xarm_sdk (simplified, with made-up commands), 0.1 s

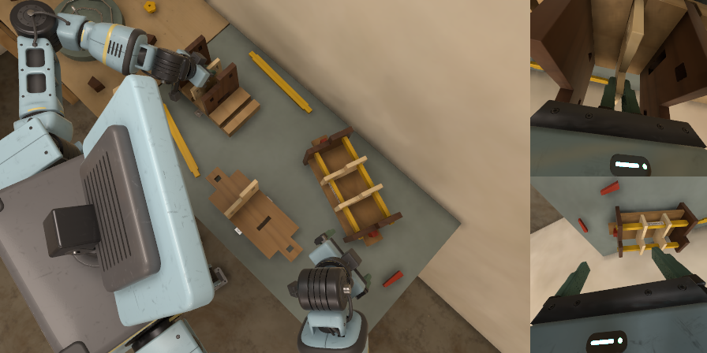R 448 -299 302, 49 -1 -87, -1 100 -2, 110. L 496 357 103, 53 10 -84, -17 99 1, 12. Base. Camera 289 -210 1137, 14 19 -97, 81 -59 0
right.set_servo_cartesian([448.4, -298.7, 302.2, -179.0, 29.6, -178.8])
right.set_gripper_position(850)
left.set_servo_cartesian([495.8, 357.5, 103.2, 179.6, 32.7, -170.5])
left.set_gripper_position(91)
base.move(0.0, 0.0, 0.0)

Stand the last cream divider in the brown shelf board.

right.set_servo_cartesian([448.3, -299.0, 302.1, -179.0, 29.6, -178.9])
left.set_servo_cartesian([495.8, 357.5, 109.2, 179.6, 32.7, -170.5])
left.set_gripper_position(0)
